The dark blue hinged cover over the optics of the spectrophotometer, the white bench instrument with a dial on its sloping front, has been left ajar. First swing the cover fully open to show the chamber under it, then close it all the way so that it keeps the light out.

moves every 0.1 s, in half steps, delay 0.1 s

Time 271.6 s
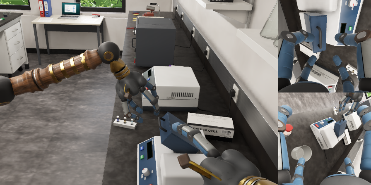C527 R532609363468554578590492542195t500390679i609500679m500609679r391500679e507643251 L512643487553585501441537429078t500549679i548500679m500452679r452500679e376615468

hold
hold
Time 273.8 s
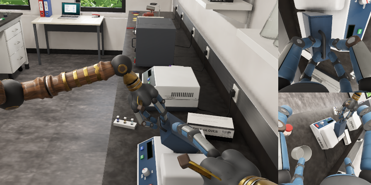C527 R532608363468554578590492542195t500390679i609500679m500609679r391500679e507643251 L524655488553585501441538429034t500527679i526500679m500474679r474500679e386616465

Lt500495500i495500500m500505500r505500500
Lt500495500i495500500m500505500r505500500
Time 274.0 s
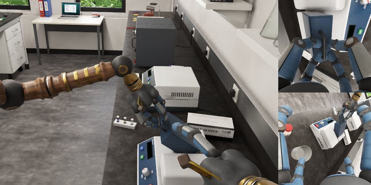C527 R532609363468554578590492542195t500390679i609500679m500609679r391500679e507643251 L524656488553585501441538429028t500524679i523500679m500477679r477500679e387617465

Lt500495500i495500500m500505500r505500500
Lt500495500i495500500m500505500r505500500
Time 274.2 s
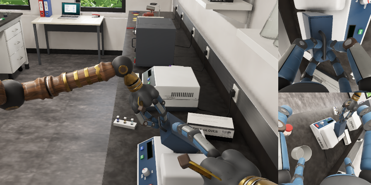C527 R532608363468554578590492542195t500390679i609500679m500609679r391500679e507643251 L524656488553585501441538429021t500520679i520500679m500480679r480500679e387617465

Lt500495500i497500500m500506500r506500500
Lt500498499i497500498m500503498r503500498
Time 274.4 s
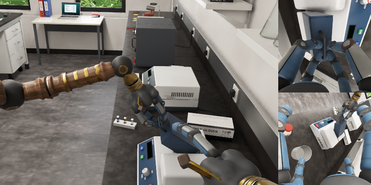C527 R532608363468554578590492542195t500390679i609500679m500609679r391500679e507643251 L524656488553585501441538429017t500518680i519500680m501482680r482500680e387617465

Lt500496497i492501495m499507495r507499495
Lt500495496i490501494m499509494r509499494
L498496499r508499496
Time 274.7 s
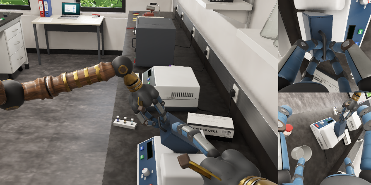C527 R532609363468554578590492542195t500390679i609500679m500609679r391500679e507643251 L524656488553585501441538429016t500518679i518499678m501482678r483501678e387617465

L502484499i493501497m499507497r507499497
L510472499499500502500t500496498i494502497r506498497e522472512
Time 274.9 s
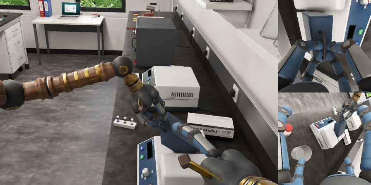C527 R532609363468554578590492542195t500390679i609500679m500609679r391500679e507643251 L524656488553585501441538429015t500517678i517499678m501483678r483501678e387617465

L523458499499500504500m498506497e538456515
L535446500499500504500e552448513
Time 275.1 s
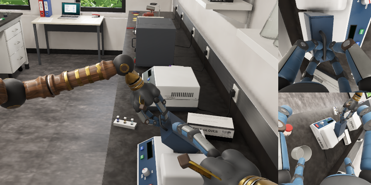C527 R532608363468554578590492542195t500390679i609500679m500609679r391500679e507643251 L526654488552585500440537429015t500517678i518499678m501483678r484501678e388614466

L550438499500500506500
L560438498502500508500r504497498
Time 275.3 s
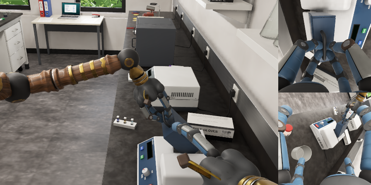C527 R532608363468554578590492542195t500390679i609500679m500609679r391500679e507643251 L530648489551586500440536428015t500517678i518499678m501483678r484501678e393609468

L569442500502500506500
L573450499500500506500
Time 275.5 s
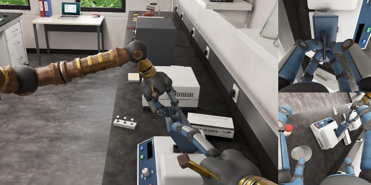C527 R532608363468554578590492542195t500390679i609500679m500609679r391500679e507643251 L536642489548588500439534429015t500517678i518499678m501483678r484501678e402602468

L566460498501498504500
L556470499501498504500
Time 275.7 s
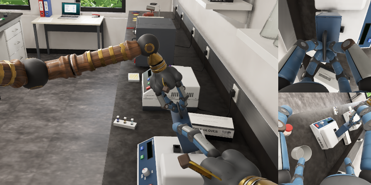C527 R532609363468554578590492542195t500390679i609500679m500609679r391500679e507643251 L545637489546589500438532429014t500517678i517499678m501483678r484501678e412595467

L544480499
L534484500502500501500
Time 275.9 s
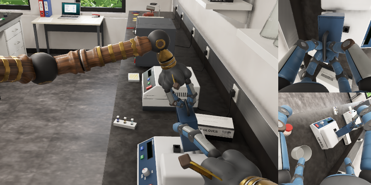C527 R533609363468554578590492542195t500390679i609500679m500609679r391500679e507643251 L552634489544590500437530428014t500516678i517499678m501483678r485501677e420589465

L521488500t500498499i494503497m497506497r503496499
L515490500
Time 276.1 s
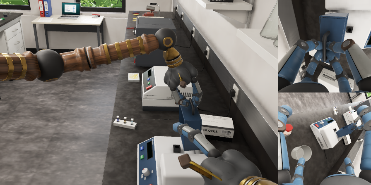C527 R532609363468554578590492542195t500390679i609500679m500609679r391500679e507643251 L556633489543590500437530428014t500516678i517500678m501483678r485501677e425586462

L510492499
L506492500
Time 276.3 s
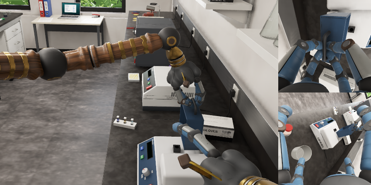C527 R532609363468554578590492542195t500390679i609500679m500609679r391500679e507643251 L558632489542591500437530429014t500517678i517500678m501483678r484501678e428584461

L502494499500500500500
hold
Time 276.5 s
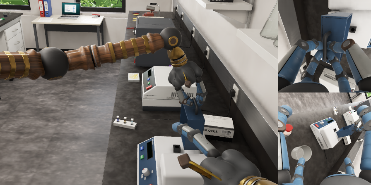C527 R532608363468554578590492542195t500390679i609500679m500609679r391500679e507643251 L559632489542591501437530429014t500518678i516501678m500484678r484501678e429584460

L498494499
hold
